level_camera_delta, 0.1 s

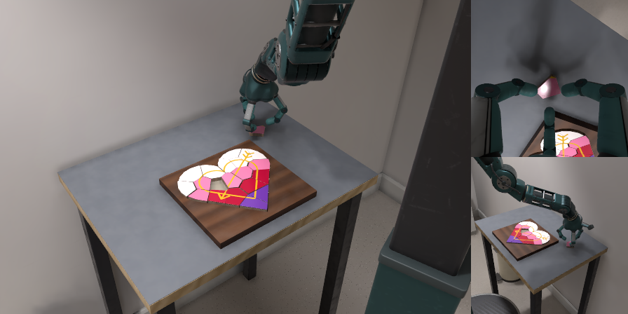R 61 703 1066, 0 100 0, 54 0 -84, 42, tips 0 -29 137, 25 15 136, -25 15 137. Base. Camera 731, 0 61 80, 100 0 0

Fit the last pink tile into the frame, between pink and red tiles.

R501502500500500500501t500500500i500501500m500501500 B500500500
